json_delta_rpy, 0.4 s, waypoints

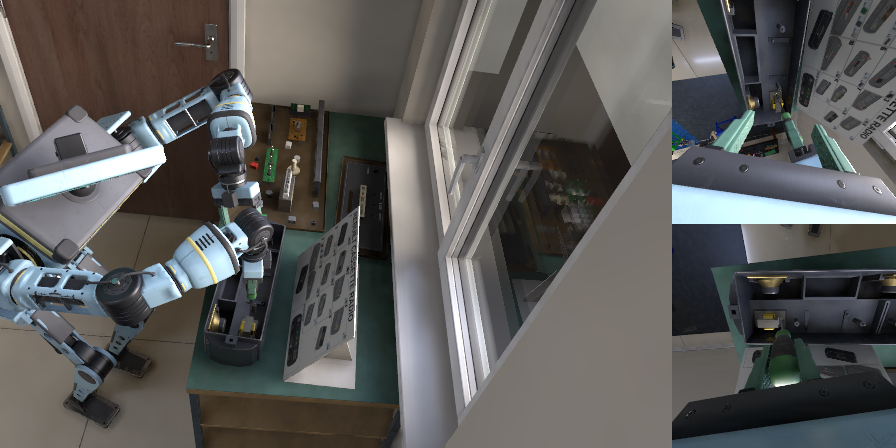R 574 35 221, 1 -2 -100, -47 88 -3, 29. L 499 135 289, 37 -30 -88, 93 11 36, 80. Base. Camera 943 -758 1461, -15 65 -75, 92 36 13

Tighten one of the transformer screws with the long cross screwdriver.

{"right": {"position": {"x": -0.3, "y": -0.9, "z": -1.4}, "rotation": {"roll": 0.1, "pitch": -0.1, "yaw": 0.2}, "grip": 0.00}, "left": {"position": {"x": -0.1, "y": -0.1, "z": -0.1}}, "base": {"forward": -0.1, "left": 0.2, "turn_left": 0.0}}
